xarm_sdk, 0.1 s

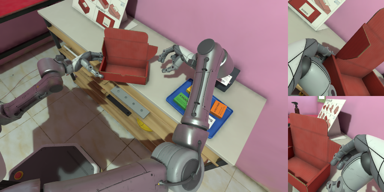R 718 -148 881, -33 47 -82, 62 76 19, 34, tips 14 26 134, 25 76 136, 7 76 135, -10 43 72. L 582 82 801, 54 -80 -28, -82 -57 5, 104, tips 9 12 131, 25 -112 135, 7 -105 135, -11 -106 131. Base. Camera 280 -366 1372, 45 30 -84, 66 -75 9
right.set_servo_cartesian([717.6, -147.7, 880.5, 166.7, -32.7, 148.4])
right.set_gripper_position(279)
right.move_thumb(14.5, 25.7, 134.0)
right.move_index(25.5, 76.2, 135.7)
right.move_middle(6.7, 75.7, 135.1)
right.move_ring(-10.5, 43.2, 71.5)
left.set_servo_cartesian([582.2, 81.7, 801.4, 170.6, -73.8, -46.3])
left.set_gripper_position(850)
left.move_thumb(8.6, 12.2, 130.6)
left.move_index(24.9, -112.3, 134.9)
left.move_middle(6.5, -105.3, 135.4)
left.move_ring(-11.2, -106.2, 131.4)
base.move(0.0, 0.0, 0.0)

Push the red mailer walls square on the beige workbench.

right.set_servo_cartesian([717.6, -147.6, 880.6, 166.7, -32.7, 148.4])
right.move_thumb(14.4, 25.5, 134.0)
right.move_index(25.4, 76.1, 135.7)
right.move_middle(6.7, 75.8, 135.2)
right.move_ring(-10.9, 43.3, 70.9)
left.set_servo_cartesian([582.3, 81.7, 801.4, 170.5, -73.7, -46.3])
left.set_gripper_position(723)
left.move_thumb(7.8, -15.0, 134.1)
left.move_index(23.9, -92.8, 138.7)
left.move_middle(6.5, -92.1, 135.4)
left.move_ring(-11.2, -99.4, 132.3)
